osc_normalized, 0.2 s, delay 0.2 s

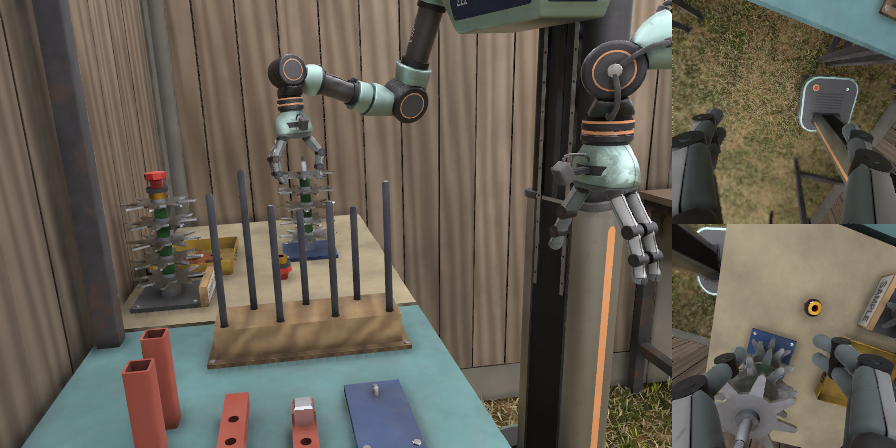R 417 -297 225, -2 9 -100, 99 10 -1, 72, tips 0 -50 146, 12 39 146, -12 39 146. L 203 363 187, 0 0 -100, 0 -100 0, 126, tips 0 75 145, 12 -74 147, -12 -74 147. Base. Camera 755 866 422, -33 -91 -25, -93 35 -5

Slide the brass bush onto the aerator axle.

[0.119, 0.061, -0.239, -0.068, -0.004, 0.000, 0.16, 0.000, 0.016, 0.000, 0.000, -0.011, 0.000, 0.000, -0.011, 0.000, 0.000, 0.000, 0.000, 0.000, 0.000, 0.000, -1.00, 0.000, 0.000, 0.000, 0.000, 0.000, 0.000, 0.000, 0.000, 0.000, 0.000, 0.000, 0.000]
